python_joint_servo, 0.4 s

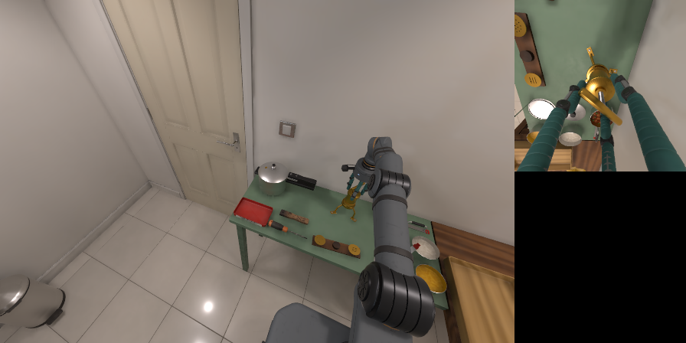R joints 3 -6 78 28 -26 84 18, 760 10 168, 7 -2 -100, 62 78 3, 58. Torso joints 937. Base. Camera 14 202 923, 64 29 -71, 41 -91 0
arm.servo_j([0.054, -0.102, 1.358, 0.481, -0.447, 1.460, 0.307])
arm.gripper.move(0.058)
torso.move(0.937)
base.move(0.000, 0.000, 0.000)

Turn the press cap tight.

arm.servo_j([0.008, -0.035, 1.314, 0.582, -0.405, 1.378, 1.134])
arm.gripper.move(0.048)
